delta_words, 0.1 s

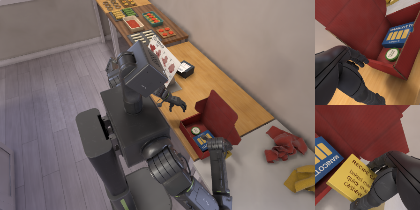R 343 924 467, 2 100 1, 82 -2 58, 70, tips 12 -3 104, 17 81 107, 3 79 106, -11 79 102, -23 78 90. L 135 929 736, 17 98 -2, -98 17 11, 72, tips 13 3 104, 18 -81 105, 4 -82 106, -11 -82 102, -23 -81 89. Base. Camera 1884, 1 77 64, 100 -1 0

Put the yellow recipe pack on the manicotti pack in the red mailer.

R left 21 down 16 away 57 tipaway 0 close 15t499517501i500496501m501492500r500498500l500500500 L left 4 away 5 cw 2 tipright 2 open 1t500501500i500499500m500500500r500500500l500499499
